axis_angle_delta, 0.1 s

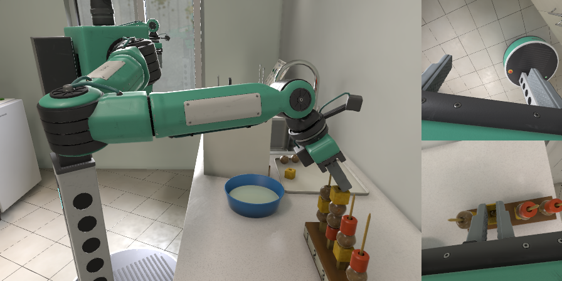R 277 -789 1117, 47 -34 -82, -59 -81 0, 13. L 442 514 1217, 0 0 -100, 0 -100 0, 110. Base. Camera -229 -1082 1409, 51 78 -36, 84 -55 -1

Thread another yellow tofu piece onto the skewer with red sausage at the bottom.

right position: 0.0 0.0 0.0
left position: 0.0 0.0 0.1; rotation: 0.27 -0.96 0.06 0.1
base: 0.0 0.0 0.0
